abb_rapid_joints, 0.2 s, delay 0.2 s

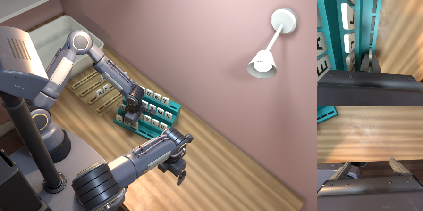R joints 4 -15 -8 126 -24 67 -3, 261 -321 281, 0 0 -100, 0 -100 0, 110. L joints -5 60 27 101 -60 51 -4, 429 9 69, 0 0 -100, -97 -24 0, 7. Torso joints 529. Base. Camera -168 -573 1342, 48 36 -80, 66 -75 6
T_ROB_R: MoveAbsJ [4.3,-14.8,-7.6,125.9,-23.6,66.5,-2.7], vmax, fine, tool0;
T_ROB_R: g_MoveTo 110.0;
T_ROB_L: MoveAbsJ [-4.6,59.5,27.5,100.6,-60.2,51.0,-4.3], vmax, fine, tool0;
T_ROB_L: g_MoveTo 7.1;
Set_torso [529.5];
Set_base [0.0,0.0,0.0];

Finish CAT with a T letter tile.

T_ROB_R: MoveAbsJ [4.3,-14.9,-7.6,125.8,-23.6,66.6,-2.7], vmax, fine, tool0;
T_ROB_L: MoveAbsJ [-4.4,60.7,27.0,100.4,-61.3,50.3,-4.2], vmax, fine, tool0;
T_ROB_L: g_MoveTo 0.1;
Set_base [-0.1,0.0,0.0];
